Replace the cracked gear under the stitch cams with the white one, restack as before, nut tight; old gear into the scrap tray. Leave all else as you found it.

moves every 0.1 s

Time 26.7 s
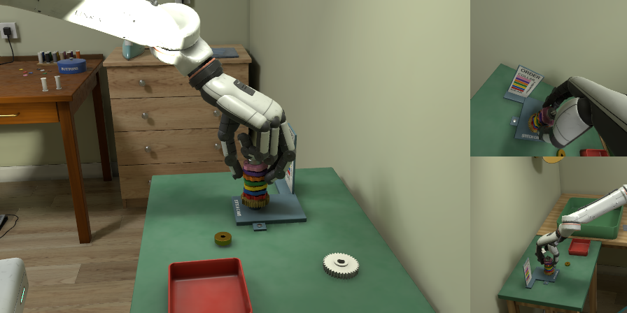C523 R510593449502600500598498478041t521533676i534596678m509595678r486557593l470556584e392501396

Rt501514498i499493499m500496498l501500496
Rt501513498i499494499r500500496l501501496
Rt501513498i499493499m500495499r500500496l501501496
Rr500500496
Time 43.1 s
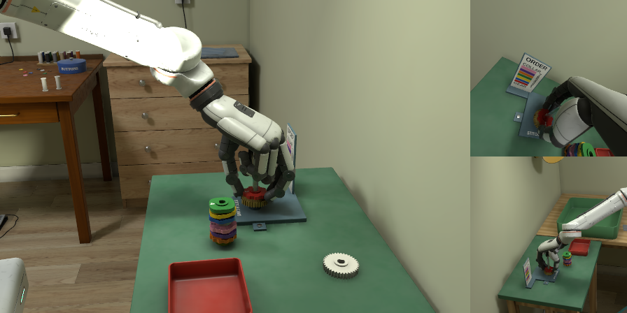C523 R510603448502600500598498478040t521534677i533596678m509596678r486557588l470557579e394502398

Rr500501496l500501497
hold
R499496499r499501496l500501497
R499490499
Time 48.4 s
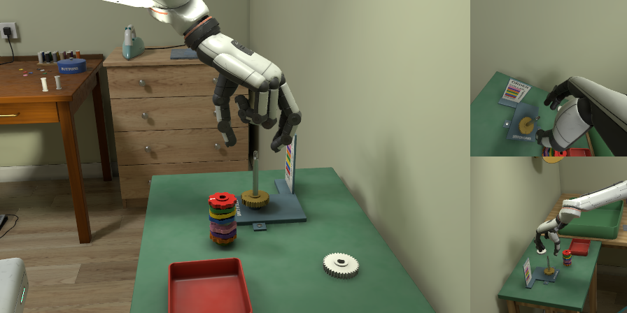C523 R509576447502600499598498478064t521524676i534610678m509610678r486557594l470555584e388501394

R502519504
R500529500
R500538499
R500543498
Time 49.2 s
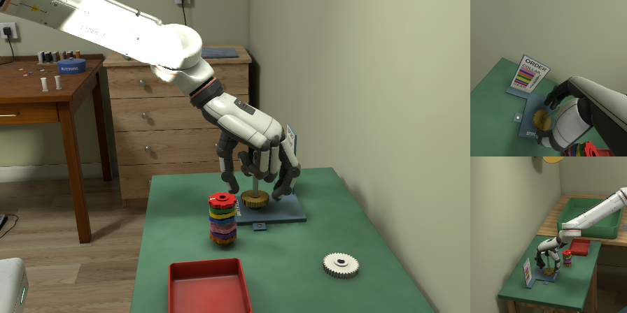C523 R510603448502600500598498478064t521524676i534610678m509610678r486557594l470555584e394502398

R499508499
hold
hold
Rt500504500i500496500m500497500
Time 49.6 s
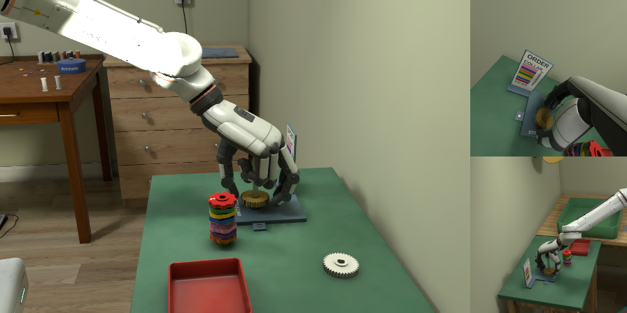C523 R510605448502600500598498478064t521524676i534610678m509610678r486557594l470555584e395502398

Rt500509500i500491500m500491500
Rt500512500i500487500m500488500
Rt500502500i500499500m500499500
Rt500504499i499500499m500501499r500501498l500500498
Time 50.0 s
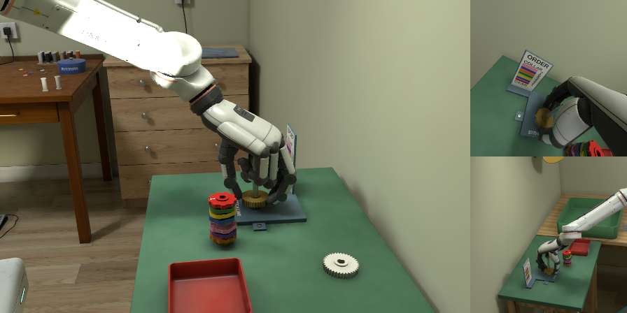C523 R510605448502600500598498478050t521530677i534601679m509601678r486557594l470555584e395502398

Rt501509498i499497498m499499498r500500496l501500496
Rt501511498i499495499m499496499r500500496
Rt501512498i500494499m500495499r500500496l501501496
R500499499r500500496l501501496
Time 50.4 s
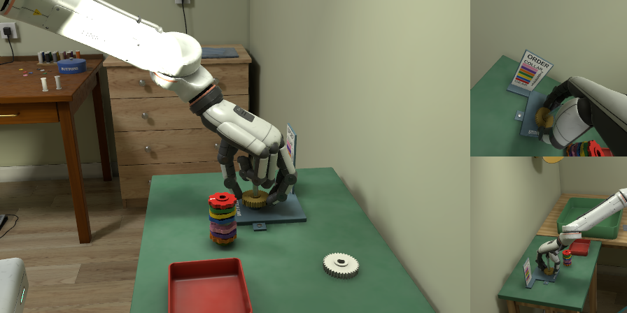C523 R509605448502600500598498478048t521532676i534602678m509601677r486557589l470556580e395502398

Ri499494499r500500496
Rt501512498i499494499r500501496l500501497
R500498499r500501496l500501497
R500490499r499501496l500501497
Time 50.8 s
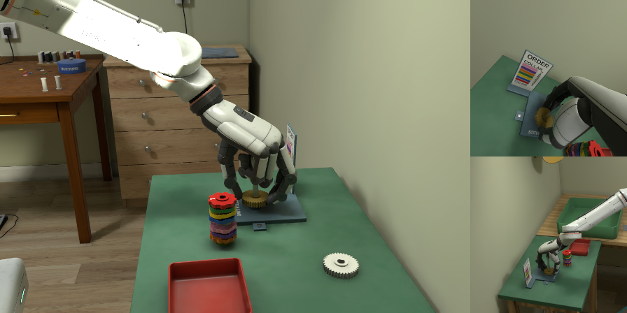C523 R510605448502600500598498478048t521531676i534601678m509601677r487558584l470557576e395502398

R500479499
R500466499r499501497l500501498
R500458499
R500454499
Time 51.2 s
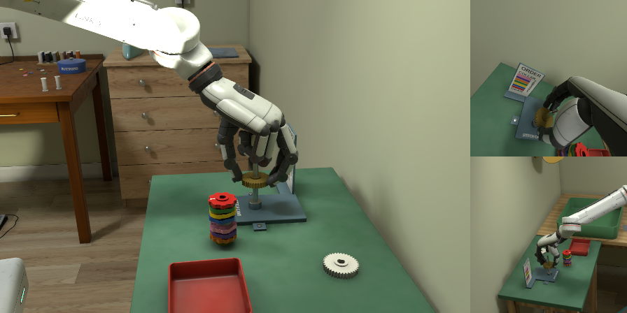C523 R510592448503600500598497478048t521531676i534601678m509600677r486558581l469558573e391501396

R500455499r500502499l500501499
R500463499
R499473498
R497484493500502500500
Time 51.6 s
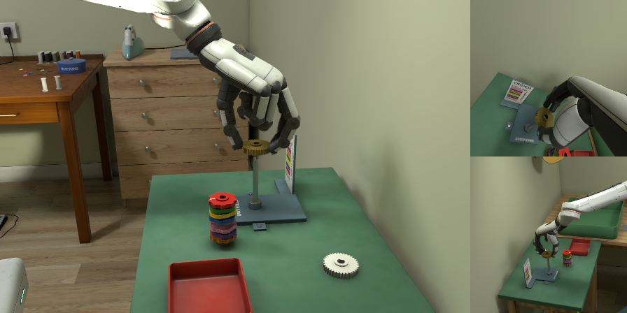C523 R510577448503600500598497478048t521532676i534601678m509601677r486560580l469559572e389501394

R495490485500504500500
R491494473500507500500
R487496462500509501500
R484497454500510501500
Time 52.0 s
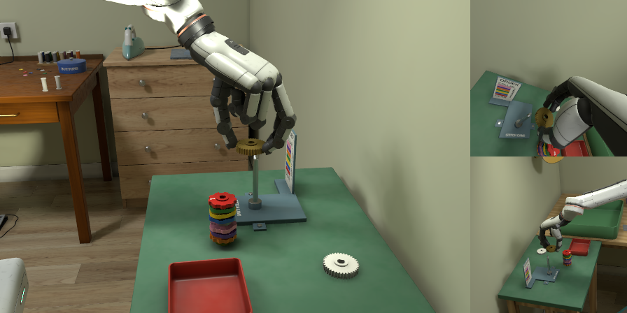C523 R506574437502600500595498469048t521532676i534601678m509601677r486560580l469559572e383500390

R483497450500511501500
R482498448500513501500
R482499448499513501500
R483502449499512501500
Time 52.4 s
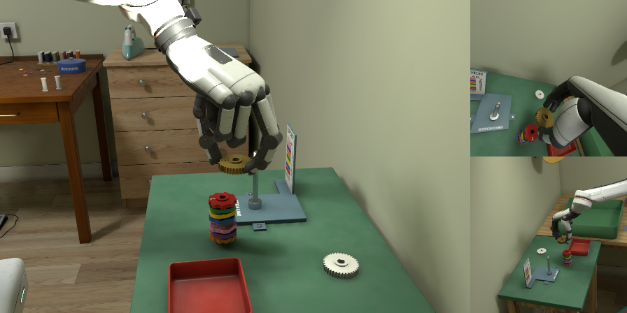C523 R499573416502600501588499453048t521532676i534601678m509601677r486560580l469559572e372500385

R483504448499512501500
R483509449499512501500
R484515451499512501500
R486525456499511501500
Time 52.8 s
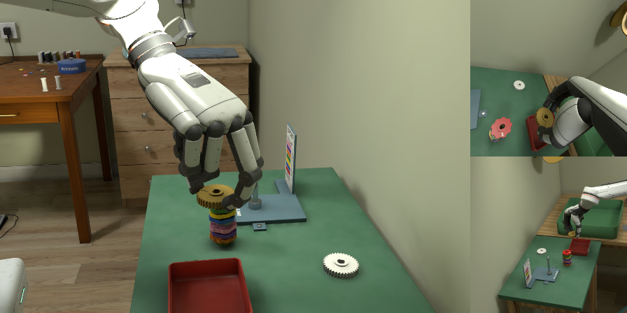C523 R492577394501600501579500438048t521532676i534601678m509601677r486560580l469559572e363501383

R487533462499510501500
R491537473499507501500
R495536484498504500500
R498529493
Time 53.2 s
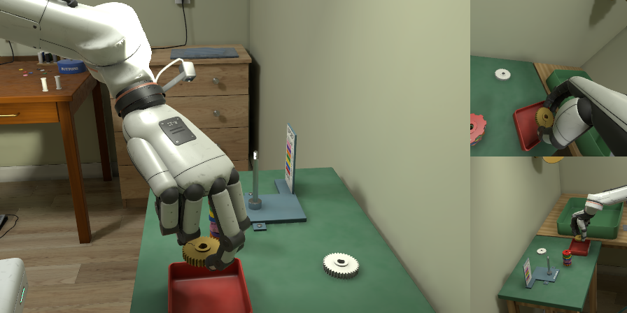C523 R488592382500600501572500430048t521532676i534601678m509601677r486560580l469559572e362501385

R499520498
R499509500
R499503500500500500500
hold
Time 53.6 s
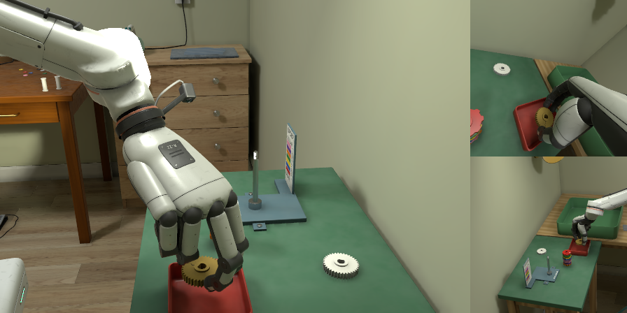C523 R488598382500600500571500430048t521532676i534601678m509601677r486560580l469559572e364501385

hold
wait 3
R501500500
hold
hold
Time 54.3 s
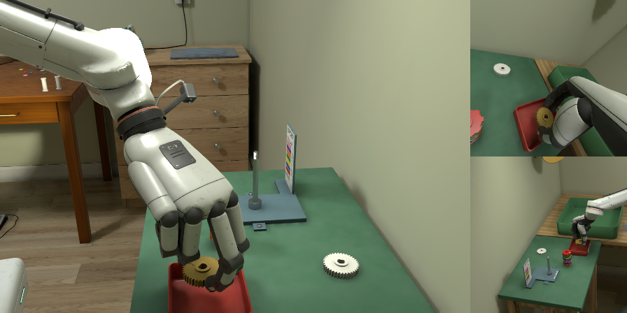C523 R488598382500600500571500430048t521532676i534601678m509601677r486560580l469559572e364501385

hold
R499506500
R499513501
R500518501
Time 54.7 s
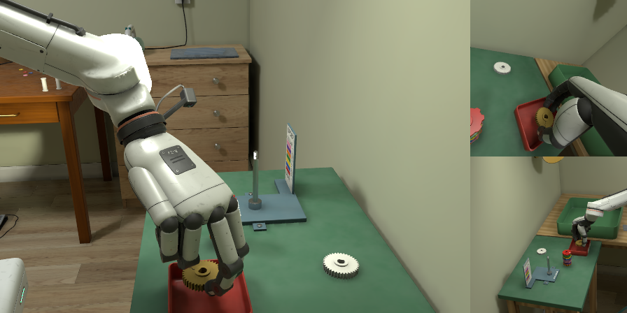C523 R488601382500600500571500430048t521532676i534601678m509601677r486560580l469559572e365501385

R500518500
R500515499
R499512499
R499509500
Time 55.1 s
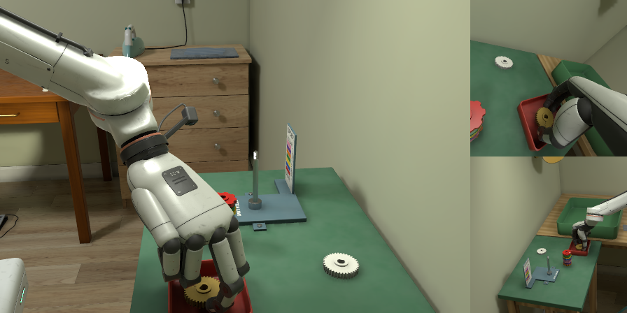C523 R488608382500600500571500430048t521532676i534601678m509601677r486560580l469559572e368500386

R500506500t500509499i500496500r500501499
R500503500t500503500i500499500m500499500r500501500
Rt500499500i500501500m500501500r500499500
Rt500499500m500501500r500499500
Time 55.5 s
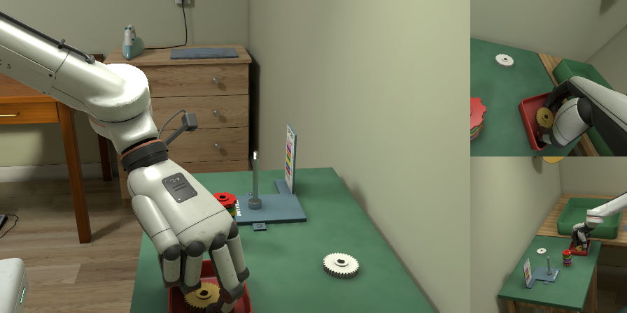C523 R488609382500600500571500430050t521531677i534603678m509602677r486560580l469560572e369500386

Rt500498500i500502500m500502500
Rt500498500m500502500
hold
Rt500498500m500501500r500500505l500499502
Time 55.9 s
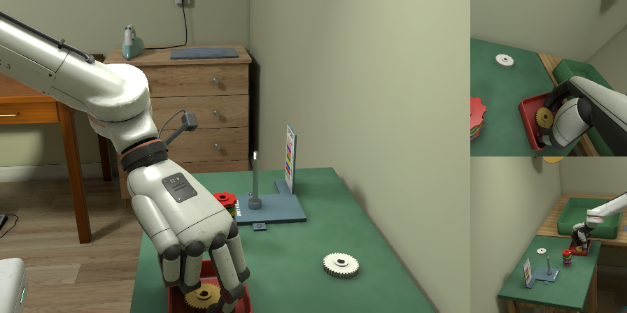C523 R488609382500600500571500430054t521529677i534604678m509604677r486559580l469559572e369500386

Ri500501500m500501500r500499505l501497507
Rm500501500r500498510l501498505
Rl501498507
Rr500499506l501499506
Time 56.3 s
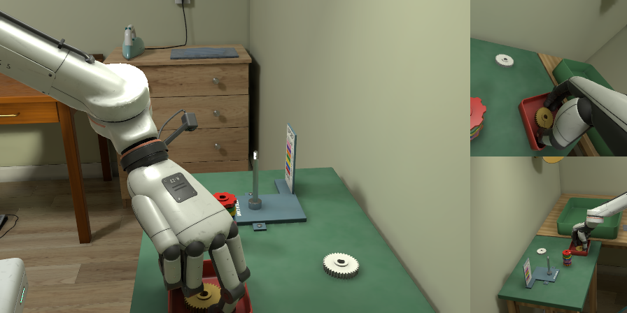C523 R488609382500600500571500430056t521528677i534605678m509605677r486557589l469557579e369500386

Rm500501500l501499506
R500499500r500500503l500500503
R500491500
R500482500
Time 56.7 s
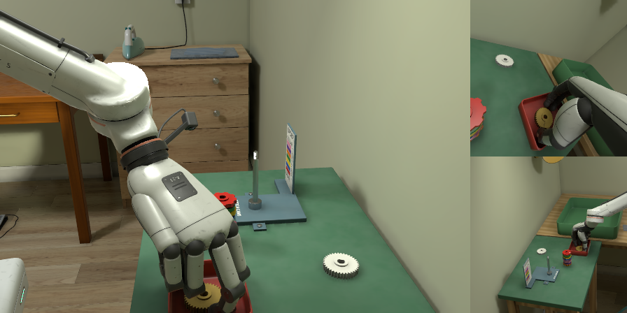C523 R488608382500600500571500430056t521528677i534605678m509606677r486557593l470556584e368500386

R499478499
R501479500
R506485502500501501500
R514490505t500497500i500503500m500503500
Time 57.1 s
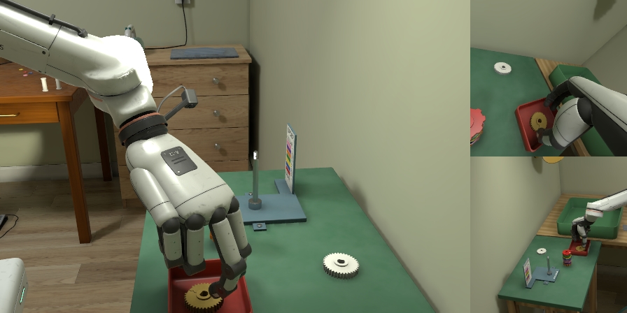C523 R489599382500600500571500429056t521528677i534605678m509606677r486557593l469556584e366501385

R525495509500502500500t500495500i500505500m500504500
R535497512500503500500
R543498515500504500500
R548499517500505500500
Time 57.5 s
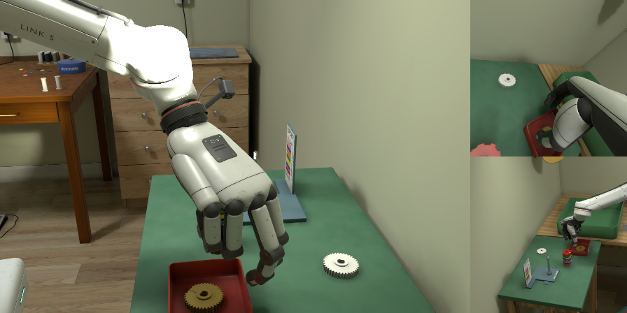C523 R503598387500600500568500426065t521523677i534610678m509610677r486557593l469556584e382500388

R549499517500505499500
R549500517500505499500
R548501517500504499500
R548502517500504499500
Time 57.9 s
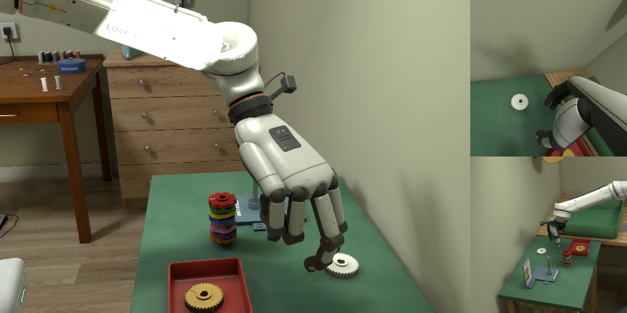C523 R525598395499600500562500421066t521523677i534610678m509610677r486557593l469556584e405504394

R542503515500504499500
R535505513500503498500
R524507509501502498500
R513507504
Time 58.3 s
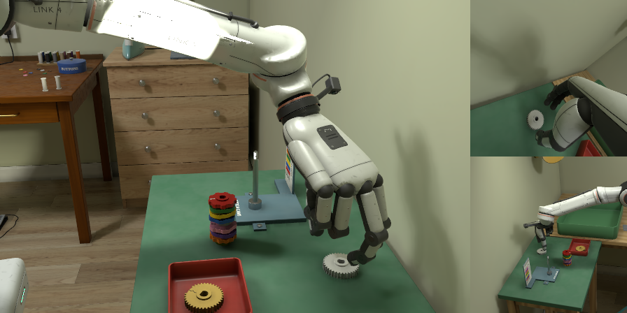C523 R540601401499600500557500418066t521523677i534610678m509610677r486557593l470556584e421512399

R505503501
R501500500500500499500
hold
R499499499
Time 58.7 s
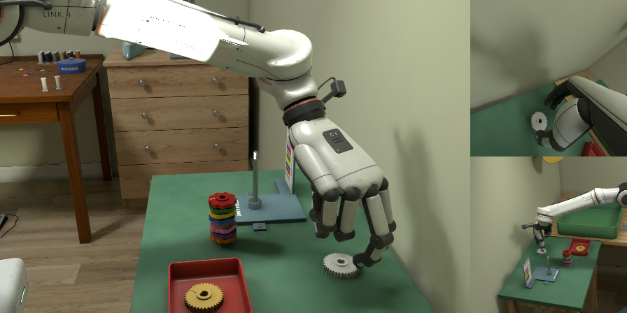C523 R542602402500600500557500418066t521523677i534610678m509610677r486557594l470556584e422513399

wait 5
R499499499
hold
hold
hold
R499507500
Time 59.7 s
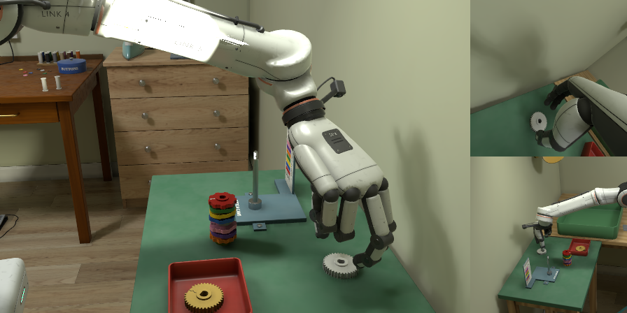C523 R542602402500600500557500418066t521523677i534610678m509610677r486557593l470556584e422513399

R498514500
R498517500
R499515500
R499512499
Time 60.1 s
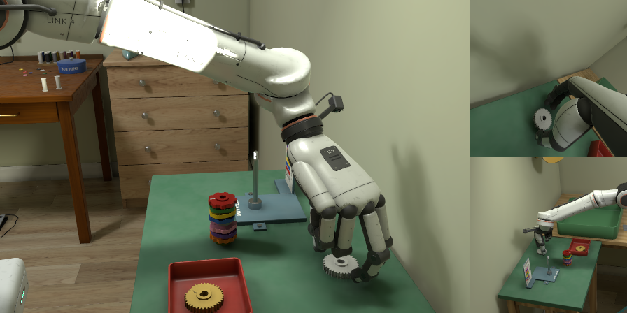C523 R542609402500600500557500418066t521523677i534610678m509610677r486557594l470556584e423513399

R499508499t500504500i500497500m500498500
R500503499t500510500i500491500m500492500
Rt500513500i500488500m500489500
Rt500506500i500493500m500494500
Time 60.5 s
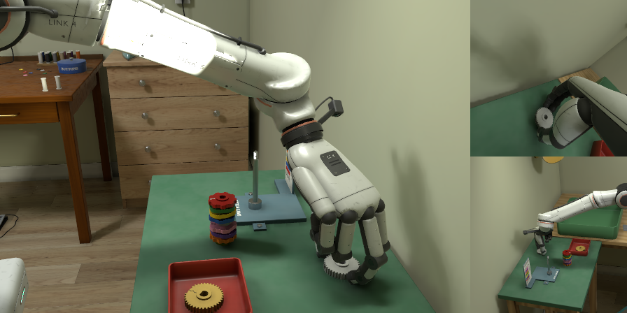C523 R542610402500600500557500418050t521530677i534602678m509601678r486557594l470556584e424514400

Rt501504499i499499499m499500500r500500499
Rt501508498i499498499m500500499r500500496l501500496
Rt502512498i499497499m500498499
R499495499t501510498r500500496l501501496
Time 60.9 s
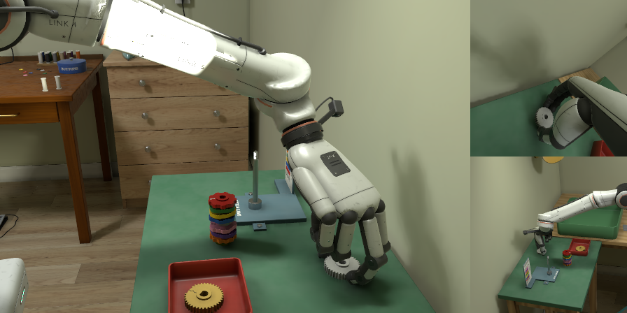C523 R542610402500600500557500418049t521531676i534602678m509602677r486557590l470556581e424514400

R499488500t501510498i499494499m500496499r499500496l501501496
R499483500r499500496
R499480500t501509499m500495499r500501496l500501497
R499474500r500501496l500501497
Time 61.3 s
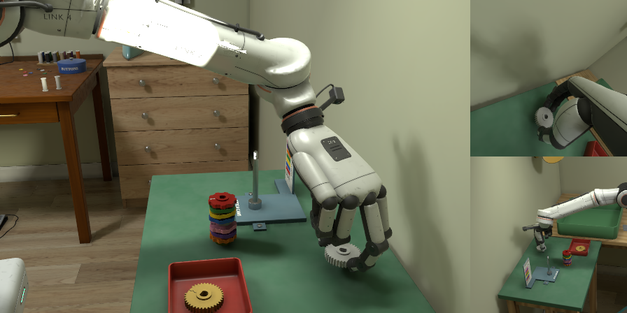C523 R542603402500600500557500418049t521531676i533602678m509601677r486557585l470557577e423513399

R499465500500499500500
R497457503500495500500t501510498m500497499r500501496l500501497
R495453506500491500500
R491452512500486500500
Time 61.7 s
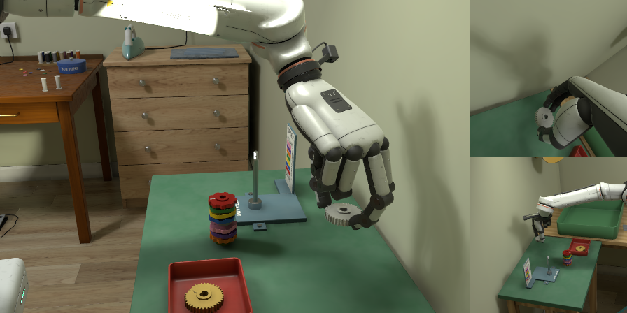C523 R540585404500600500565500424049t521531676i533602678m509601677r486558581l469559573e417510398

R488455517500480500500i500494499r499502499l500501499
R486462521500474500500
R485471523500471500500
R484480524501470500500r500502499
